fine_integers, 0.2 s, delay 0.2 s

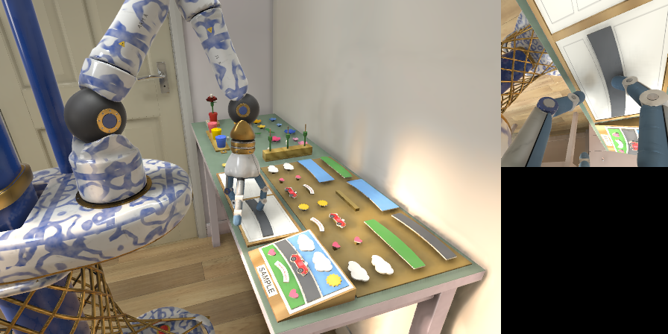R 345 -25 32, -11 -16 -98, 64 -77 6, 99, tips 0 -8 147, 46 25 148, -98 56 127. Base. Camera 191 -660 470, 25 86 -44, 96 -29 -3
34522,-2452,3192,28359,10228,-2406,9926,0,-791,14673,4568,2504,14779,-9780,5640,12668,0,0,0

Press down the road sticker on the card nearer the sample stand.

34291,1240,2339,28356,10238,-2503,9890,0,-785,14673,4468,2504,14779,-9686,5593,12737,-7,-9,-1
